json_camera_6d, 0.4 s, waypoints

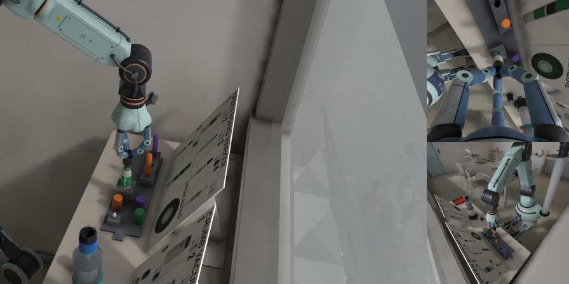R -214 22 1357, -16 78 61, 50 59 -63, 11, tips 0 -13 146, 11 6 146, -13 7 146. Camera 1036, 15 -78 -61
{"arm": {"position": [-0.214, 0.022, 1.357], "rotation": [0.849, -0.207, 0.487, 0.505, 0.593, -0.627], "gripper": 0.011, "thumb": [0.000, -0.013, 0.146], "index": [0.011, 0.006, 0.146], "middle": [-0.013, 0.007, 0.146]}}

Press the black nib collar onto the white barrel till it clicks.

{"arm": {"position": [-0.215, 0.025, 1.359], "rotation": [0.848, -0.205, 0.488, 0.505, 0.590, -0.630], "gripper": 0.000, "thumb": [0.000, 0.000, 0.139], "index": [-0.006, -0.004, 0.135], "middle": [0.005, -0.002, 0.135]}}
